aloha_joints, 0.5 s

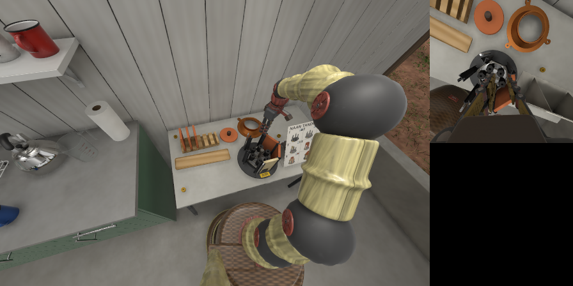R joints 9 7 29 91 -1 53 -52, 576 -90 260, 0 -1 -100, 68 -73 1, 29. Torso joints 186. Base. Camera 46 192 924, 54 1 -84, 3 -100 0
[0.159, 0.129, 0.501, 1.587, -0.013, 0.922, -0.905, 0.22, 0.186, 0.000, 0.000, 0.000]

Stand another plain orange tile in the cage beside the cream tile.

[-0.070, 0.145, 0.486, 1.561, -0.004, 0.951, -0.547, 0.22, 0.186, 0.000, 0.000, 0.000]
